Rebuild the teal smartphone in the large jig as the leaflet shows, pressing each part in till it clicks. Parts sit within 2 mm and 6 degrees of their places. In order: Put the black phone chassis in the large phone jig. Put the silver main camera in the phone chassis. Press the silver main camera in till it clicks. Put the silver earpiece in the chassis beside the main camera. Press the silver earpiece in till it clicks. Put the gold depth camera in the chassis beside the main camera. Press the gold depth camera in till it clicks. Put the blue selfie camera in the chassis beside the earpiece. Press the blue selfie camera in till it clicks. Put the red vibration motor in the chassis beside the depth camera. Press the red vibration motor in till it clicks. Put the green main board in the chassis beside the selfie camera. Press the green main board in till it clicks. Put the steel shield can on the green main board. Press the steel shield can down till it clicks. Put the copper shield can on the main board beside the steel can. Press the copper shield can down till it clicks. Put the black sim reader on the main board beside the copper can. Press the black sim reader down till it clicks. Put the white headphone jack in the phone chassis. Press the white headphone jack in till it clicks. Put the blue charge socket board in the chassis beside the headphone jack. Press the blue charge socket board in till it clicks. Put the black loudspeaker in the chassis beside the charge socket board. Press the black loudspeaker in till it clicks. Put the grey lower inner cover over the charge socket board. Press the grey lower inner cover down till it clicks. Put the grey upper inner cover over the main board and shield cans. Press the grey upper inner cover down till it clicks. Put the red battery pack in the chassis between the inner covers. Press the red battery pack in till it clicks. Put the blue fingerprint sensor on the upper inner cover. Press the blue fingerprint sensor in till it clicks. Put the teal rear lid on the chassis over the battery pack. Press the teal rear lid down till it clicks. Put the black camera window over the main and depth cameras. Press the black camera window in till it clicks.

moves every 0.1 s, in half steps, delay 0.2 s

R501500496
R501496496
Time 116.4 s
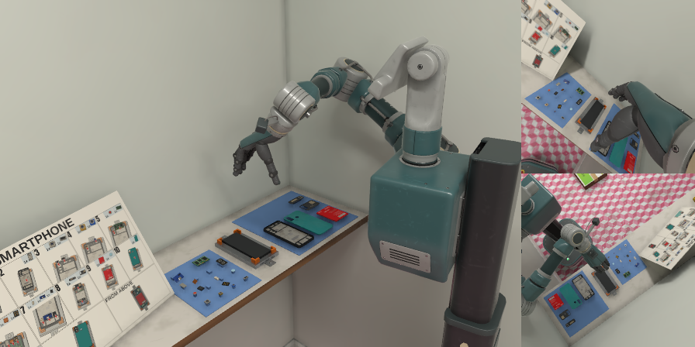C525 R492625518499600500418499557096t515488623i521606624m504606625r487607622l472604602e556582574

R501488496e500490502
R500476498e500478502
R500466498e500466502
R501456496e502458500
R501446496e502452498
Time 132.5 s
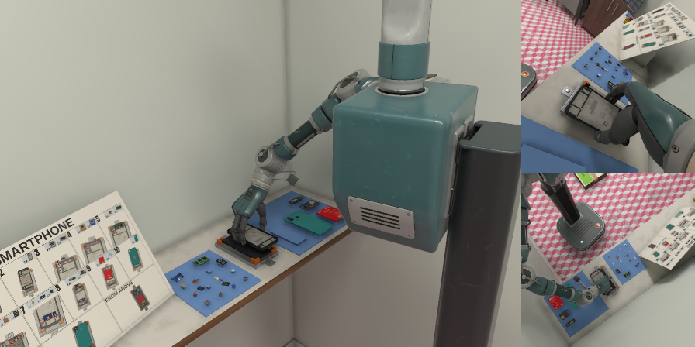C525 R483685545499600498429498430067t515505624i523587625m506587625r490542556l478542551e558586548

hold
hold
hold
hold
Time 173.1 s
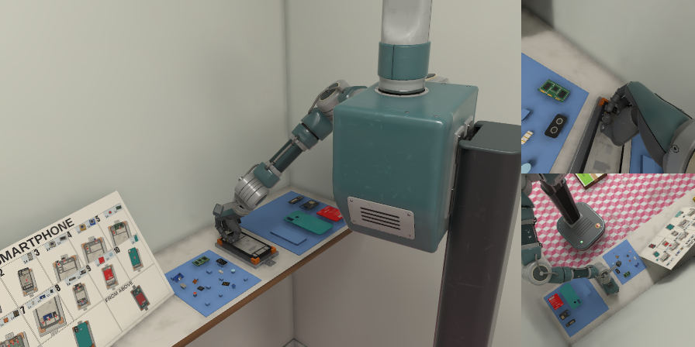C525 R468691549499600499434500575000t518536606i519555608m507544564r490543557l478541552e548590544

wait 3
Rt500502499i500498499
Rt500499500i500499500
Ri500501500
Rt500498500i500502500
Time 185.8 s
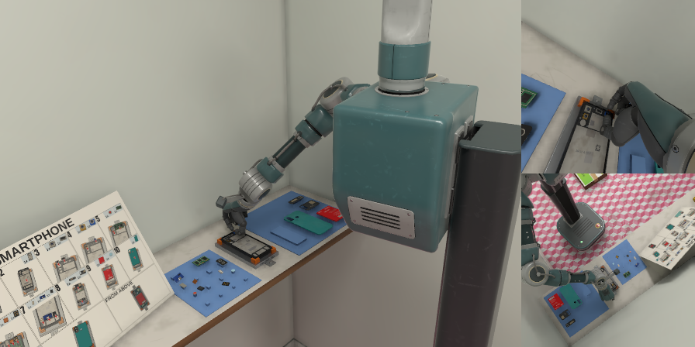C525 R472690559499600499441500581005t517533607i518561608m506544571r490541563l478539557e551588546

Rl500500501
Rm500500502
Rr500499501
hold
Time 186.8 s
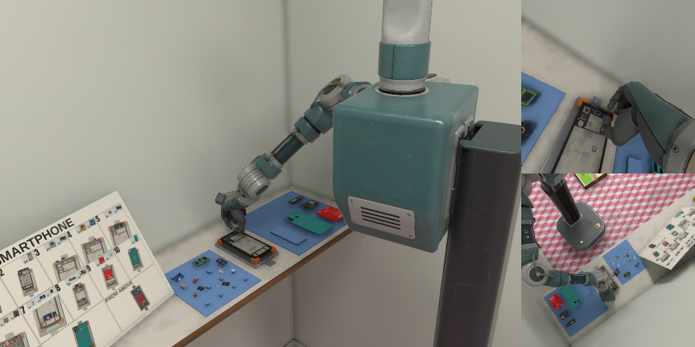C525 R471690560503600496436506577004t517533607i518561608m506543574r490540566l478539559e549587546

R496506501495488495500
R498506498
R500508498
R503518494
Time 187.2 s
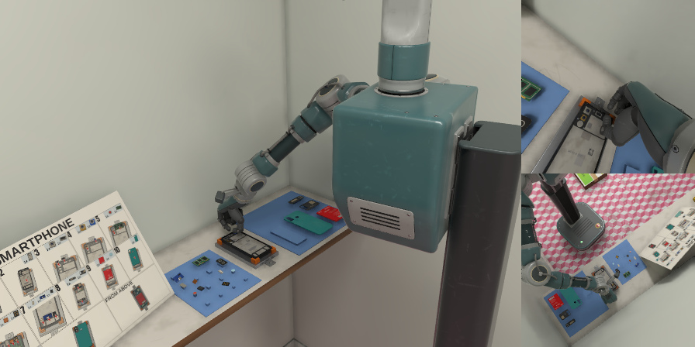C525 R470691561508599492430511571004t517533607i518561608m506543574r490540566l478539559e548587545

R505528493t501500500
R507532493
R507530495
R504528499498500498500
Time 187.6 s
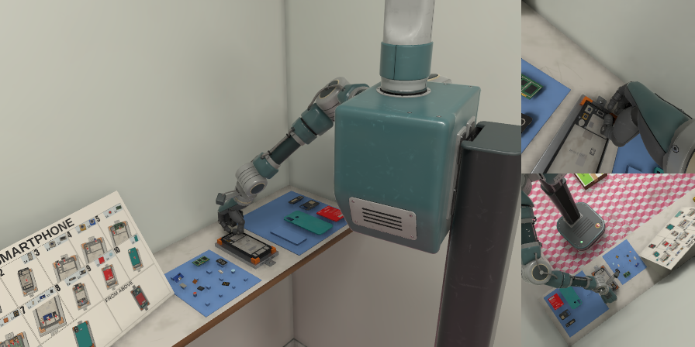C525 R470693560507599492430511571002t516535602i518561608m506543574r490540566l478539559e547589544

Rt502497506
Rt502496507
R502526498t502496508
Rt502495509
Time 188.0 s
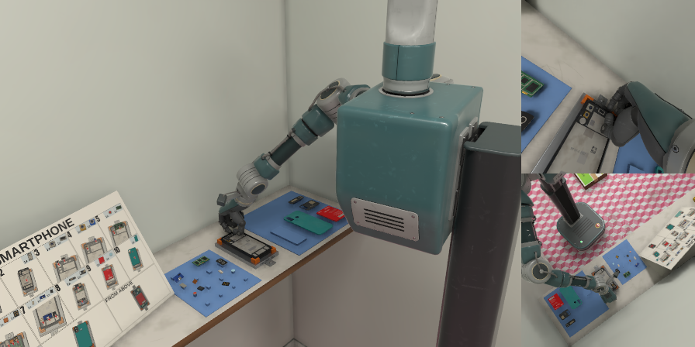C525 R471693560507599491430511571002t517536601i518561608m506543574r490540566l478539559e547589544

R502516498t502493510
R502498498t502493510
R500484486t502492510
R496474465502500500500t502492508
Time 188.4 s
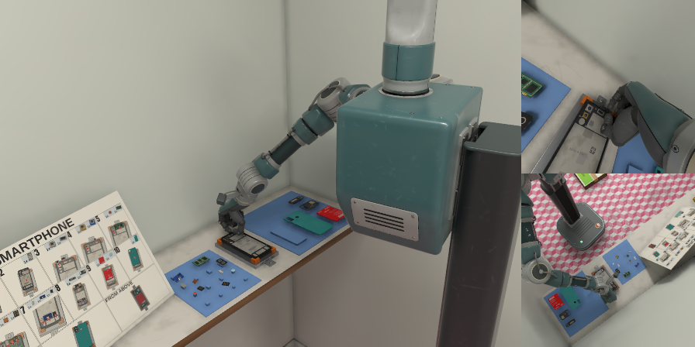C525 R470692561507599491430512571002t518535605i518561608m506543574r490540566l478539559e548588545

R486474435504500503500t502493505
R476478409t500499499
R471490394504500503500t499504495
R467498389504500503500t498505495e462514482
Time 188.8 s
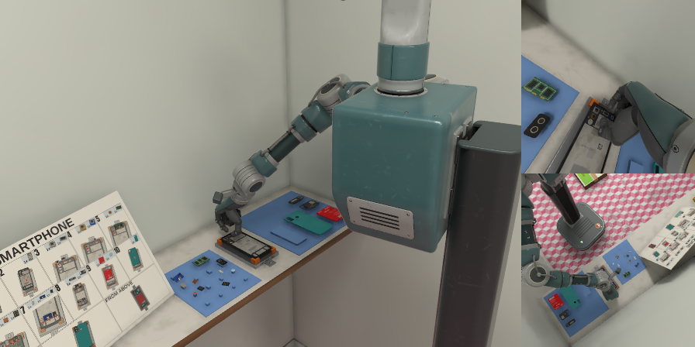C525 R468688551507599492430510571010t519527612i518561608m506543574r490540566l478539559e548587545

R467500391503500505500e453516476
R465498391503500505500t499502498e448520471
R467500389504500503500e449522467
R469500390504500503500e443524462
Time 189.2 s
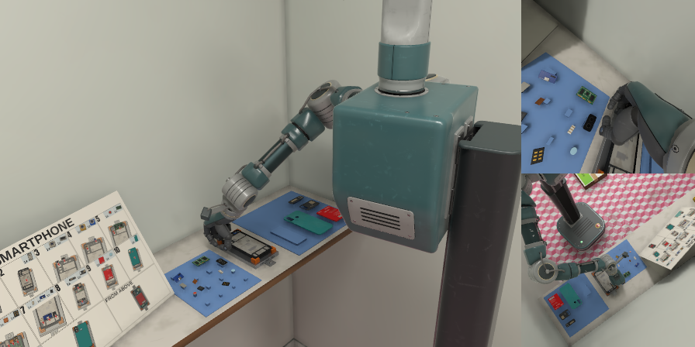C525 R461687529504600495430507571005t517532607i518561608m506543574r490540566l478539559e539590541

R469500392504500503500e444524458
R467500391504500503500e445526455
R470506398504500503500e447528451
R474512413503500505500e453528452
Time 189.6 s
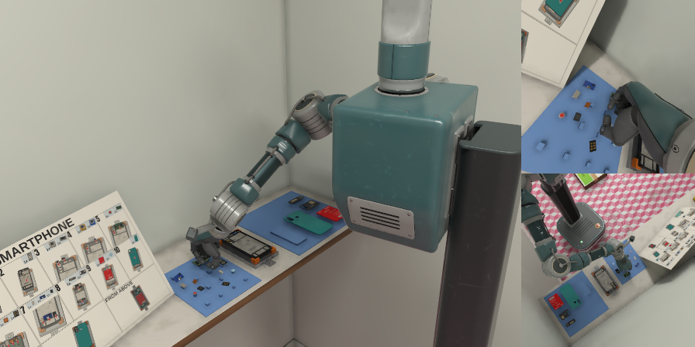C525 R454688508502600497430504571004t517533606i518561608m506543574r490540566l478539559e528595533

R482520436503500505500
R490524462
R497520483502500502500
R501512494
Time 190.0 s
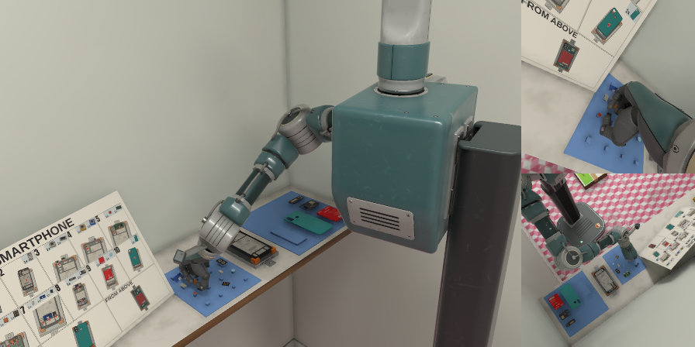C525 R450691495500600499430501572004t517533606i518561608m506543574r490540566l478539559e521601525

hold
hold
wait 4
R501506496
R500512498
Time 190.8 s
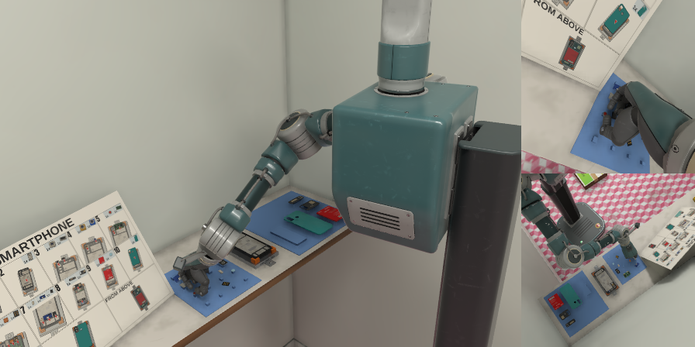C525 R450693494499600499430500572004t517533606i518561608m506543574r490540566l478539559e521602524

R500512498
R500508498
hold
hold
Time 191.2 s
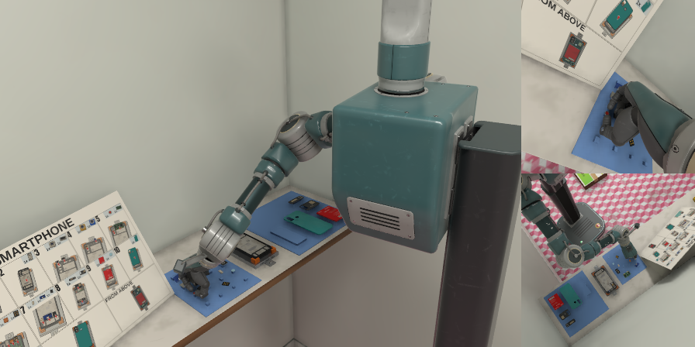C525 R450695494499600499430500571004t517533606i518561608m506543574r490540566l478539559e521603523

hold
Rt500502500i500497500
Rt500504500i500495500
Ri500495500
Rt500503500i501495500
Ri501495500
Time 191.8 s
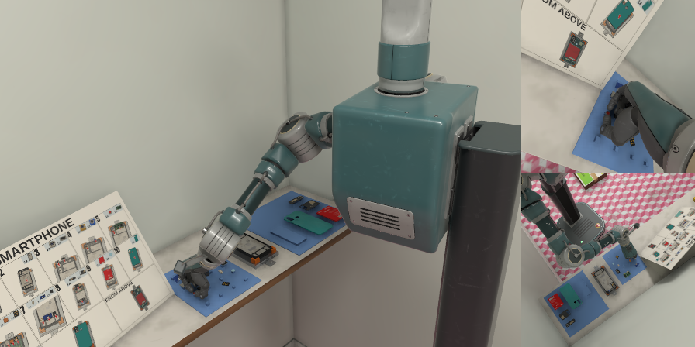C525 R450695494499600499430500572000t517535606i518558608m506543574r490540566l478539559e521603523

Rt500499499i500498498
Rt501502498i501497497m500500497r500501498l501500498
Rr500500497
Rt501505498i501496499m500500497r500500497l501501497
